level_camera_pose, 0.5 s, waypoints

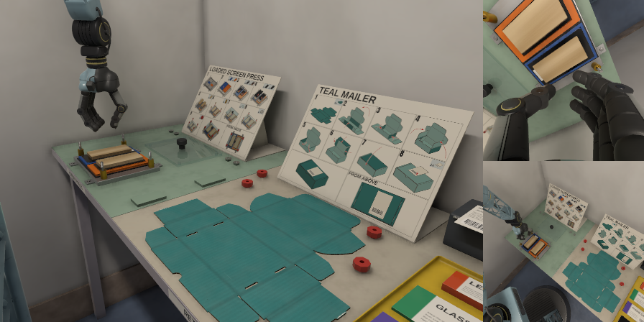R -439 309 1127, -1 100 6, -100 0 -4, 28, tips 0 -26 176, 30 24 178, 0 25 179, -30 24 178. Base. Camera 435, 0 37 93, 100 -1 0
R390577532499600506400500496028t500500500i500500500m500500500r500500500 B500500500

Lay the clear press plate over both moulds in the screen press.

R435578546501600502422499562027m500499500r500499500
